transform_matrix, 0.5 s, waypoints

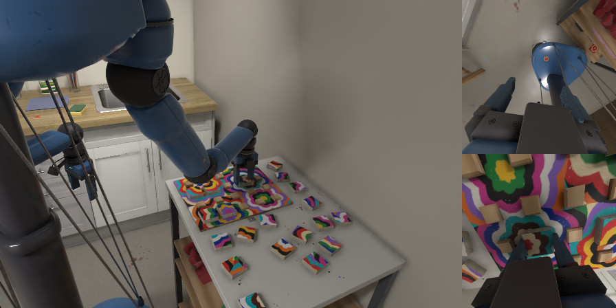R 595 -163 876, 0 1 -100, -87 50 0, 53. L 147 224 906, 0 0 -100, 0 -100 0, 94. Base. Camera -293 -671 1571, 73 47 -49, 56 -83 5
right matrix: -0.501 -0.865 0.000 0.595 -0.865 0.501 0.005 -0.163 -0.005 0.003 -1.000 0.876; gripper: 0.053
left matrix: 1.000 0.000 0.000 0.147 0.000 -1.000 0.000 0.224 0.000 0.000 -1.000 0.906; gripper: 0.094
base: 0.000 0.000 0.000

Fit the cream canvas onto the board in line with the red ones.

right matrix: -0.501 -0.865 -0.001 0.595 -0.865 0.501 0.000 -0.163 0.000 0.001 -1.000 0.873; gripper: 0.068
